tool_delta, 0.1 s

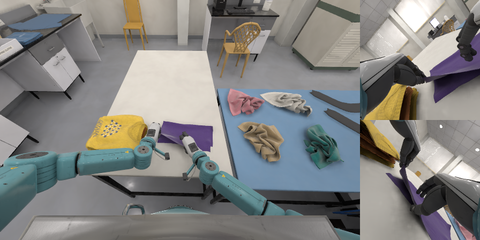R 20 618 333, -22 82 53, -31 -58 76, 36, tips 15 21 125, 21 72 126, 4 72 125. L -112 585 378, 3 88 48, -4 48 -88, 0, tips 12 -46 124, 21 -47 125, 3 -49 124. Base. Head 0 52. Camera 1447, 0 79 62, 100 0 0

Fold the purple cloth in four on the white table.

R498510508500500500501t500500500i500500500m500500500 L500500500500500500501t508467482i497522488m502510494 B500500500 E500500
